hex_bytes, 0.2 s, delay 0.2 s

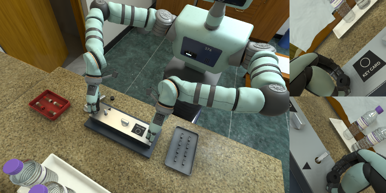R -165 566 368, -1 100 1, -17 1 -98, 23, tips 12 23 104, 20 58 105, 5 58 105. L 74 565 255, 0 100 -1, 36 0 93, 22, tips 14 -22 104, 20 -58 105, 5 -56 105. Base. Camera 646, 6 79 61, 100 -8 0

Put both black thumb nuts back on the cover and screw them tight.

80480D8047F9809D9BE9D8008008008008008008008008007F28028047FD7E4DA2EBD8027F47FE80080C7FA80080D801800800800
